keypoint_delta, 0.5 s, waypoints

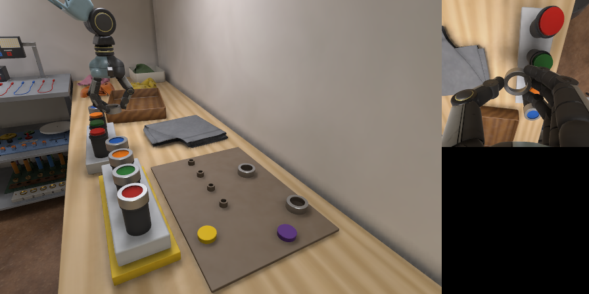R -397 296 896, -2 100 -1, -91 -2 -42, 52, tips 0 -34 175, 30 25 176, 0 41 178, -30 28 177. Camera 1279, 1 46 89, 100 -2 0

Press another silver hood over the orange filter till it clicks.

R424506522485500492511499505t500532488i500491497m500470494r500486496
